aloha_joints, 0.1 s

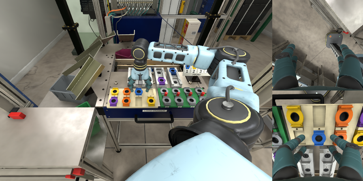R joints 71 79 -73 114 86 -90 -13, 415 -351 53, 0 0 -100, 67 74 -1, 63, tips 19 -40 131, 19 40 131, -19 40 131, -19 -40 131. L joints 8 145 2 69 -39 115 -102, 328 465 448, 0 0 -100, 0 -100 0, 112, tips 19 66 131, 19 -66 131, -19 -66 131, -19 66 131. Torso joints 706. Base. Head -42 48. Camera 111 -53 504, 50 -45 -75, -67 -74 0
[0.131, 2.526, 0.028, 1.209, -0.678, 2.009, -1.774, 1.00, 0.019, 0.066, 0.131, 0.019, -0.066, 0.131, -0.019, -0.066, 0.131, -0.019, 0.066, 0.131, 1.247, 1.379, -1.282, 1.993, 1.500, -1.573, -0.235, 0.57, 0.019, -0.040, 0.131, 0.019, 0.040, 0.131, -0.019, 0.040, 0.131, -0.019, -0.040, 0.131, 0.706, 0.000, 0.000, 0.000, -0.732, 0.839]

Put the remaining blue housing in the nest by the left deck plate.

[0.132, 2.526, 0.028, 1.209, -0.678, 2.009, -1.774, 1.00, 0.019, 0.066, 0.131, 0.019, -0.066, 0.131, -0.019, -0.066, 0.131, -0.019, 0.066, 0.131, 1.243, 1.371, -1.289, 1.997, 1.495, -1.559, -0.224, 0.57, 0.019, -0.040, 0.131, 0.019, 0.041, 0.131, -0.019, 0.040, 0.131, -0.019, -0.040, 0.131, 0.706, 0.000, 0.000, 0.000, -0.730, 0.838]
